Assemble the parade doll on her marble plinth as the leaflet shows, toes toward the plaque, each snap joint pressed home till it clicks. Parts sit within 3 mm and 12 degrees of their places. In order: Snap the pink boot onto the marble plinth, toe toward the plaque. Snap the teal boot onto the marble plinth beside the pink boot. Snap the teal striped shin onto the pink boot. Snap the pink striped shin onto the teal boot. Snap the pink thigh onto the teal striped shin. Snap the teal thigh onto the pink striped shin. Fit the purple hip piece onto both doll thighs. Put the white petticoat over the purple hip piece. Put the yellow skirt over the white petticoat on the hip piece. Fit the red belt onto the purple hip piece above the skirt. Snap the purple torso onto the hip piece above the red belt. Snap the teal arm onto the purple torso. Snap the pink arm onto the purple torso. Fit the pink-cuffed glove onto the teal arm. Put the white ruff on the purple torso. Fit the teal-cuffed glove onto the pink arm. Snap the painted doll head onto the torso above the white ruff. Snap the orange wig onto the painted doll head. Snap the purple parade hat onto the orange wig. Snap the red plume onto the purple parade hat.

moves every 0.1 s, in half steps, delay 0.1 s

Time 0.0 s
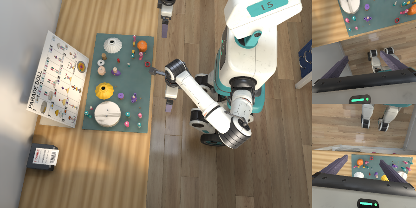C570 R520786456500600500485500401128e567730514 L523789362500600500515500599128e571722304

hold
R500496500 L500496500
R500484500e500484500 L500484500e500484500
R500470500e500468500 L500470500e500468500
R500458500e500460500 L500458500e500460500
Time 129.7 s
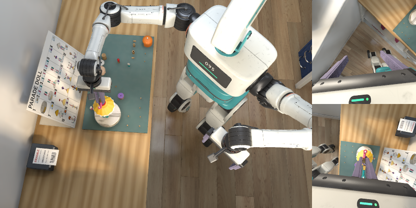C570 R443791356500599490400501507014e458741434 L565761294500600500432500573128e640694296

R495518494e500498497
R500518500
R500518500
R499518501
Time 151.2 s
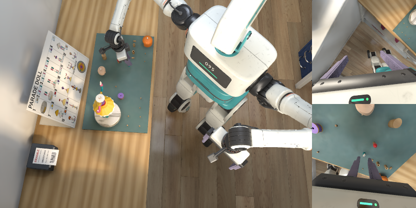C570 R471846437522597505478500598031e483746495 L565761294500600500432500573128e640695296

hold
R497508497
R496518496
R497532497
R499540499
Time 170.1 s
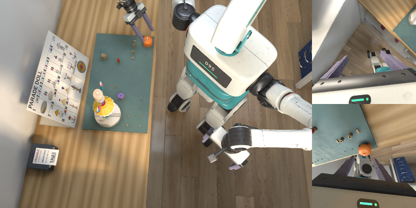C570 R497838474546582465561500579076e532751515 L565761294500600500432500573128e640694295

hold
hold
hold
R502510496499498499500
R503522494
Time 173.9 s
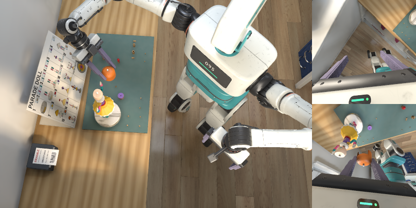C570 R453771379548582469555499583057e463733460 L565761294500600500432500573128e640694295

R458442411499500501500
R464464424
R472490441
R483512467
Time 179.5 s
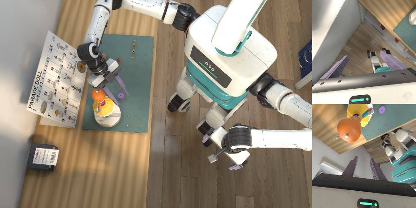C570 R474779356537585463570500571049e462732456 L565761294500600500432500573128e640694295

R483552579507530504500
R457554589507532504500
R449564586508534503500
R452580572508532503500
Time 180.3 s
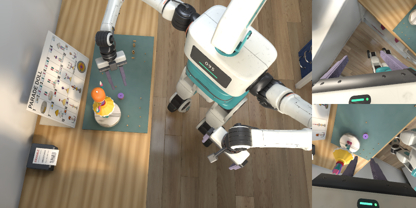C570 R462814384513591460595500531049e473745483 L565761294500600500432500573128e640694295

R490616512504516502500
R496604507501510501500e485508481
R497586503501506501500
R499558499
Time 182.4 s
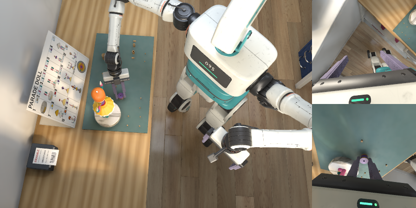C570 R460853386508592461598500520032e468751474 L565761294500600500432500573128e640694295

R500472500
R500446500
R501422499
R501400499
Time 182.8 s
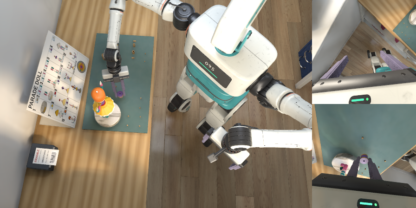C570 R460842386507592461598501520032e470748479 L565761294500600500432500573128e640694295

R500384497501498499500
R499378496501494499500
R497378494501490499500
R495378491500488500500
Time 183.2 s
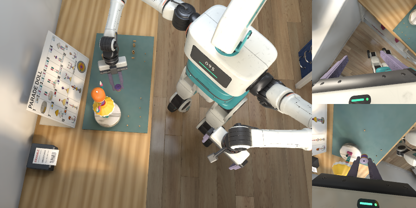C570 R460815386509592462597500524032e473745483 L565761294500600500432500573128e640694295

R493378487500488500500e491472484 Le500502500
R489380480501486499500
R483382472501484499500
R476390462499484499500
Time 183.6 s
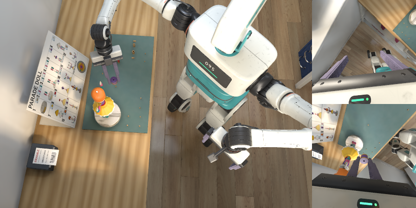C570 R457788381513592464594500534032e470738477 L565761294500600500432500573128e640694295

R469396452500486500500
R461406441500490500500e473446418
R456418432499492501500
R457436436499494501500
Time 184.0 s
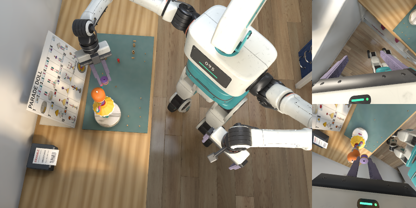C570 R449767369517592465590500543032e464727459 L565761294500600500432500573128e640694295

R464458446499496501500
R474486467
R486506485
R496510496
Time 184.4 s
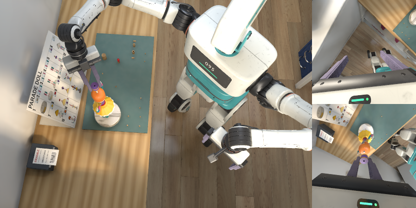C570 R443762361517592465590500544032e462724449 L565761294500600500432500573128e640694295

hold
hold
hold
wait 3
R500512500
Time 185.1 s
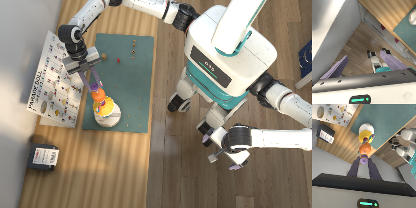C570 R443763361517592465590500544032e462724449 L565761294500600500432500573128e640694295

R500524500
R500530500
R500530500
R500526500
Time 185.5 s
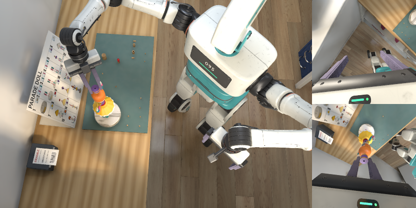C570 R443769361517592465590500544032e462726451 L565761294500600500432500573128e640694295

R500520500
R500518500
R501514499
R501514499
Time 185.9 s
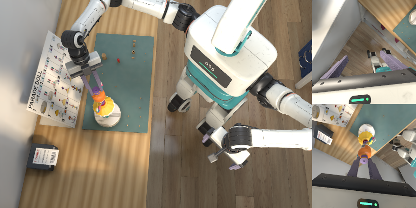C570 R444771360517592464590501544032e462728451 L565761294500600500432500573128e640694295

hold
hold
R497504503
R497496503
R499494501
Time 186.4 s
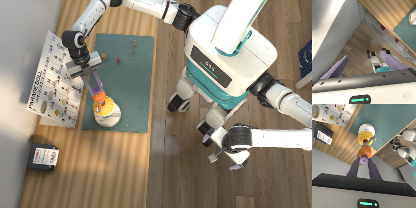C570 R443771361517592464590500544032e462728451 L565761294500600500432500573128e640695295

hold
hold
hold
hold
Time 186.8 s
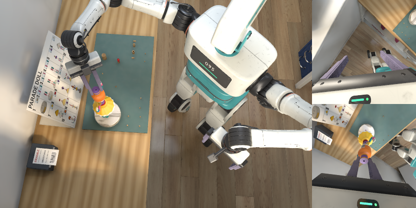C570 R443771361517592465590500544032e462727451 L565761294500600500432500573128e640694295

hold
hold
R500502500
R500506500500500500513
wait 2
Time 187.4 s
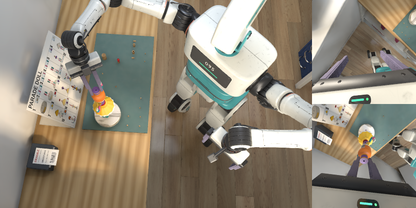C570 R443771361517592465590500544033e462728451 L565761294500600500432500573128e640694295

R500502500
R500500500
R500488500
R500472500
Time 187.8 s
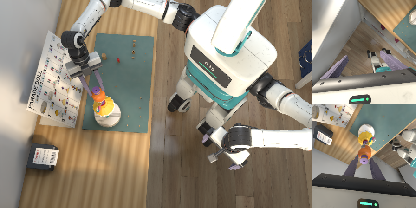C570 R443770361517592465590500544045e462727451 L565761294500600500432500573128e640694295

R501450501
R503438509503500500485
R506462530
R508500553
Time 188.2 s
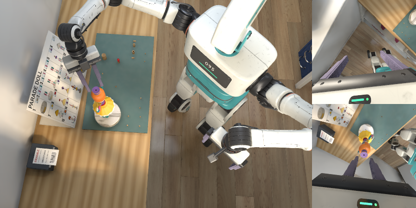C570 R444760363517592466590500544045e463724451 L565761293500600500432500573128e640694295

R509542571501500501500e512522571
R510572581503500500500
R513586584504500502500
R513590584506498503500
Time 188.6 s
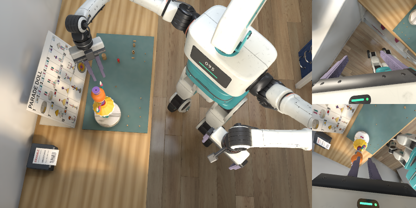C570 R446774381515593467590501544030e466732468 L565761294500600500432500573128e640695295

R514592583507498502500
R511592582507500502500
R511592582507500502500
R513592584507500502500
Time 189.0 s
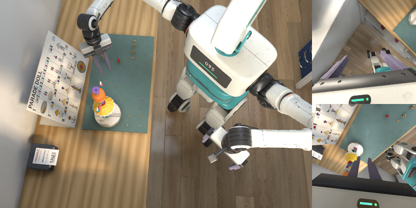C570 R449794399514595471590500544030e474742484 L565761294500600500432500573128e640695295

R513592584508500503500
R511590582508500503500
R511590582507500502500
R511592582506500503500e554522543
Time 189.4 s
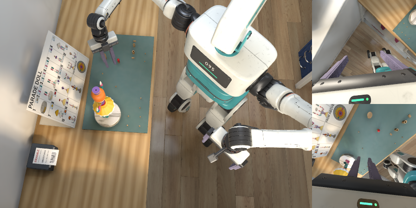C570 R451815418512596476590500544030e485748496 L565761294500600500432500573128e640695295

R513592584506500503500e552520539
R513588581e548514531
R512580571503500500500e537508523
R508568558504500502500e529508517
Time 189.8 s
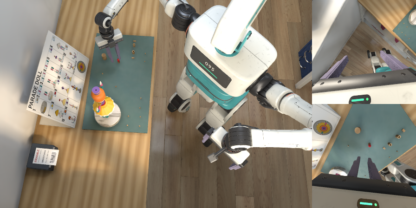C570 R454835435511597479590500545030e496751504 L565761294500600500432500573128e640694295

R504550540e518506511
R502530520e506500503
R503514509e501496501
R500504503
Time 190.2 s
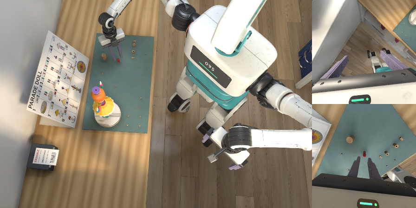C570 R455842441510597480590500545030e498752505 L565761294500600500432500573128e640695295

hold
R500500500
hold
R500500500
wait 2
R500516500
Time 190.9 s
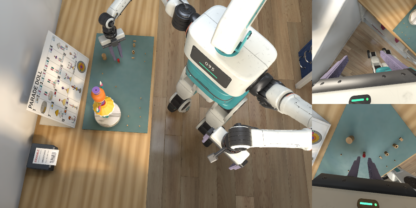C570 R455842441510598480590500545030e498752505 L565761294500600500432500573128e640695295

R500534497499498501500
R499538499
R500532500500500500470
R500518500
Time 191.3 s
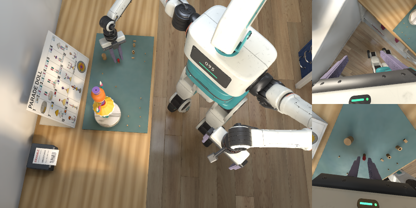C570 R455850441510597480589500545030e495751503 L565761294500600500432500573128e640695295

R500506500
hold
hold
hold
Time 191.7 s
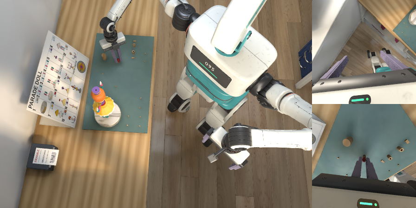C570 R455851441510597480589500545013e494751503 L565761294500600500432500573128e640695295

R500498500
R500488500
R500474497
R498456489
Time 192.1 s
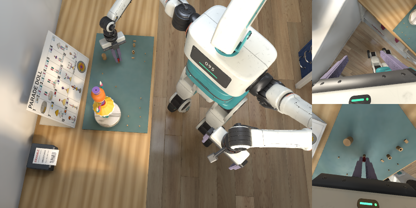C570 R455848441510597480589500545013e495751503 L565761294500600500432500573128e640695295

R498440477
R496426455
R491416435
R489410423
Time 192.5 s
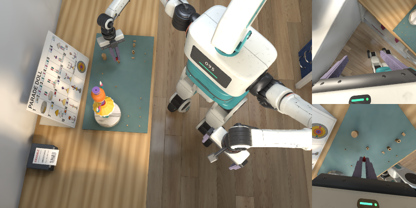C570 R453832431510598480589500545013e493750502 L565761294500600500432500573128e640695295

R487408419
R487408419
R487408419
R487410419
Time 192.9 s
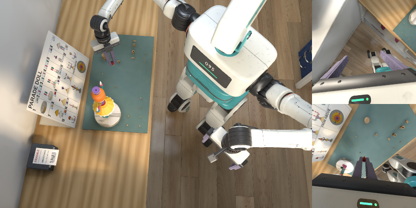C570 R451811413510598480589500545013e481746492 L565761294500600500432500573128e640695295

R489410418
R489408418e451458433
R489408420
R487408419
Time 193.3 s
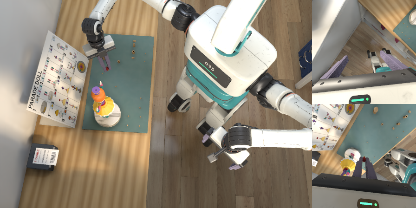C570 R448790395510598480589500545013e470738477 L565761294500600500432500573128e640694295

R487410419
R487408419
R489408420
R489414420
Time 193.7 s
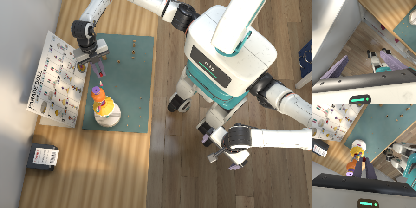C570 R446770377511598480589499545013e463727458 L565761294500600500432500573128e640694295

R489422420
R491448432
R493474449
R494502473
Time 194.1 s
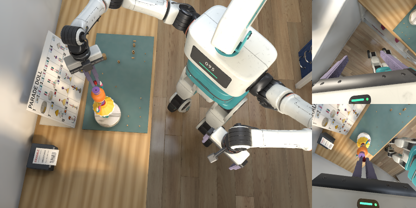C570 R444757362510598481589500545013e463719440 L565761294500600500432500573128e640694295

R496518490
R499518499
hold
hold
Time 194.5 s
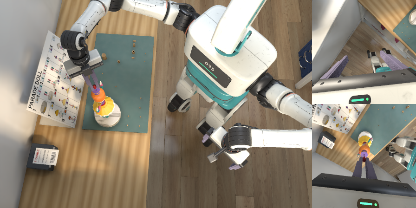C570 R444760361510597480589500545013e462720440 L565761294500600500432500573128e640694295

hold
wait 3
R499510501
R497520500
R497524500
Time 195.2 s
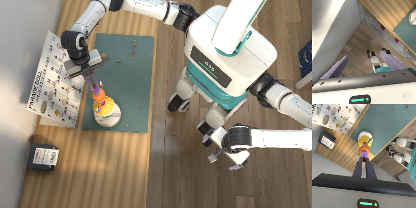C570 R444762361510597480589500545013e462721441 L565761294500600500432500573128e640694295

R500524500
R501522499e501502510
R501516499
R500512500
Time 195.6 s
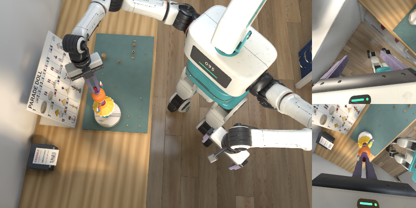C570 R444766361510597480589500545013e462722442 L565761294500600500432500573128e640694295

hold
hold
R499504501
R497496503
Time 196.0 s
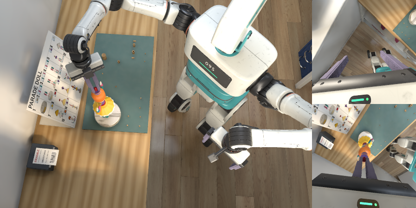C570 R444766361510597480589501545013e462722442 L565761294500600500432500573128e640694295

R499494501
R500494500
hold
hold
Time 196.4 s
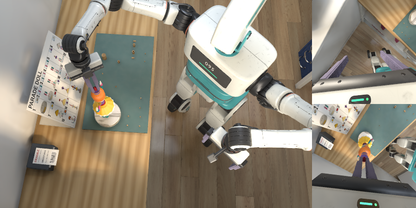C570 R443765361510597480589500545013e462722442 L565761294500600500432500573128e640695295

hold
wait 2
R500502500
R500506500500500500512
hold
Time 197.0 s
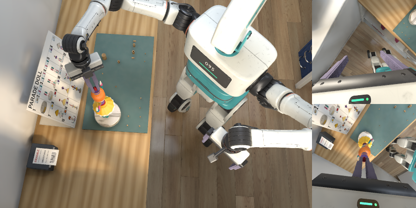C570 R443766361510597480589500545013e462722442 L565761294500600500432500573128e640694295

hold
R500502500
R500500500500500500535
R500490500
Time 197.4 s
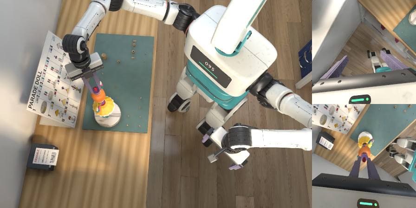C570 R443766361510597480589500545045e462722442 L565761294500600500432500573128e640694295

R501476501
R507458504
R515446510
R540454531
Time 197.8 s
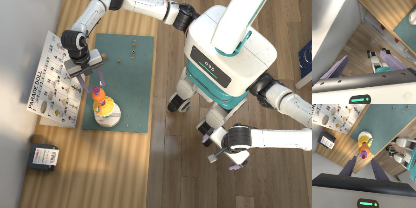C570 R445757362510597480589500545060e463719441 L565761294500600500432500573128e640694295

R565468552
R578486564
R583500565
R574508559
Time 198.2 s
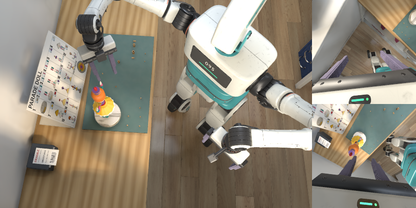C570 R461754375509597479589501545060e465720456 L565761294500600500432500573128e640694295

R561510547
R541512533
R522512518
R510508507
